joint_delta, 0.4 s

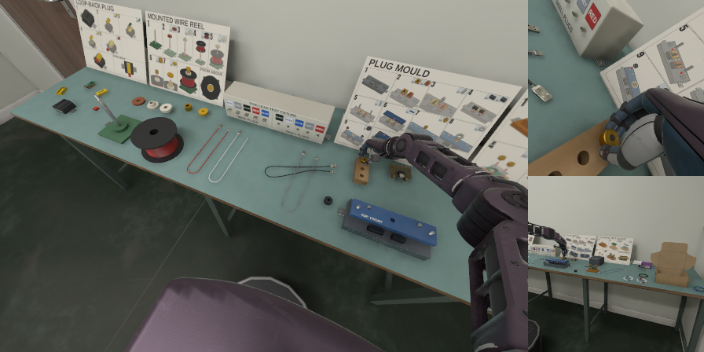R joints 74 23 -101 47 97 -30 -10, 662 -126 36, 0 0 -100, 87 50 0, 15, tips 12 25 104, 20 53 105, 5 52 105, -8 34 53, -18 33 48. Torso joints 691. Base. Camera 116 26 599, 50 22 -83, 40 -92 0

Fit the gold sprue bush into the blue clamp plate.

R529524476556472498558485t502514495i499491497m500493497r500500497l501500498 B500500500
